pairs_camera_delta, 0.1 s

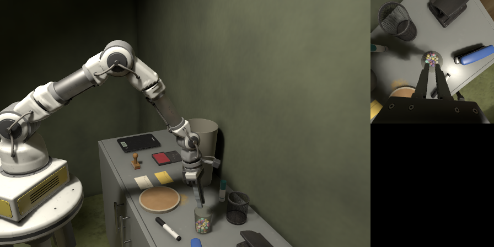R 56 281 1055, 19 93 30, -34 35 -87, 16. Camera 783, 3 -92 -38

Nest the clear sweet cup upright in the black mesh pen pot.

position x=+3 y=+4 z=-1 rotation rx=-0.2 ry=-0.9 rz=-0.4
